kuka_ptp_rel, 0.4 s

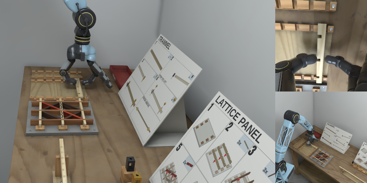R joints 7 35 -4 111 4 35 4, 660 -103 14, -2 0 -100, 96 -29 -2, 19, tips 0 -23 158, 30 123 158, 0 20 160, -30 123 158. Torso joints 490. Camera 115 -1386 569, 51 78 -38, 86 -50 11

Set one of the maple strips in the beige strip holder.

PTP_REL {A1 -0.15, A2 -1.62, A3 -0.17, A4 -0.25, A5 -0.16, A6 1.91, A7 0.15}
GRIP(19.3)
SET_index({index_x 0.0, index_y 1.3, index_z -1.4})
